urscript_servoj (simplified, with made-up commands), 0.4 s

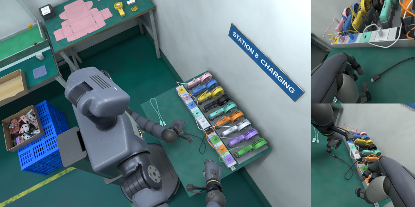R joints 27 93 -68 129 113 -14 -46, 330 -251 178, 1 26 -97, 65 74 20, 8, tips 15 31 125, 16 63 126, 6 44 74, -10 40 66, -21 39 59. L joints 1 2 -58 104 -37 -104 92, 341 10 43, 3 -4 -100, -74 -67 0, 10, tips 17 -29 106, 18 -65 108, 6 -44 74, -10 -40 66, -21 -39 60. Torso joints 815. Base. Camera 164 -349 1224, 9 46 -88, 89 -44 -14
right: servoj([0.4783, 1.6194, -1.1922, 2.2532, 1.9726, -0.2437, -0.7989])
right: rq_move(235)
right: set_thumb([0.015, 0.031, 0.125])
right: set_index([0.016, 0.063, 0.126])
right: set_middle([0.006, 0.044, 0.074])
right: set_ring([-0.010, 0.040, 0.066])
right: set_little([-0.021, 0.039, 0.059])
left: servoj([0.0105, 0.0287, -1.0039, 1.8216, -0.6398, -1.8218, 1.6023])
left: rq_move(228)
left: set_thumb([0.017, -0.029, 0.106])
left: set_index([0.018, -0.065, 0.108])
left: set_middle([0.006, -0.044, 0.074])
left: set_ring([-0.010, -0.040, 0.066])
left: set_little([-0.021, -0.039, 0.060])
set_torso([0.815])
set_base([0.000, 0.000, 0.0000])

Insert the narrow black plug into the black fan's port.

right: servoj([0.4785, 1.6190, -1.1922, 2.2523, 1.9743, -0.2442, -0.8002])
right: set_middle([0.006, 0.043, 0.074])
left: servoj([0.0147, 0.0191, -1.0007, 1.7937, -0.6384, -1.8155, 1.6053])
left: rq_move(229)
left: set_thumb([0.017, -0.029, 0.107])
left: set_middle([0.006, -0.043, 0.074])
